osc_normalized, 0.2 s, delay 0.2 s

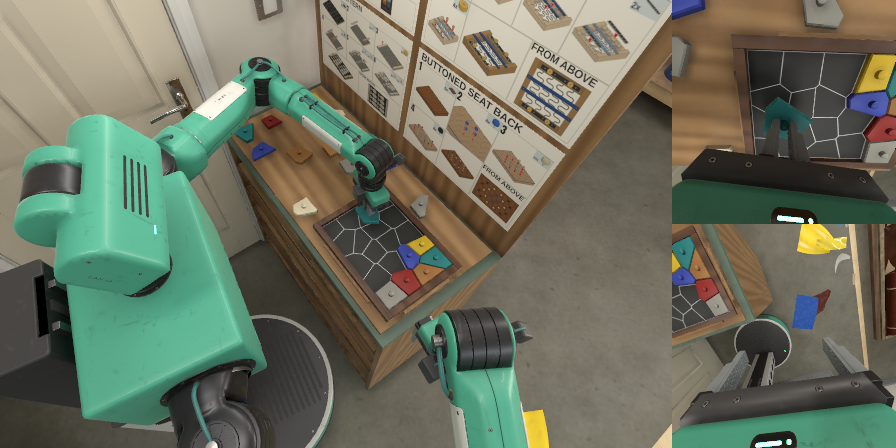R 403 -288 297, 0 0 -100, 0 -100 0, 110. L 528 158 97, 0 0 -100, 0 -100 0, 13. Base. Camera 215 -320 965, 21 47 -86, 90 -44 -2

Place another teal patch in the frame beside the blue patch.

[-0.001, -0.003, 0.000, 0.000, 0.000, 0.000, -1.00, -0.004, -0.312, -0.025, 0.009, 0.005, 0.181, 1.00, 0.000, 0.000, 0.000]
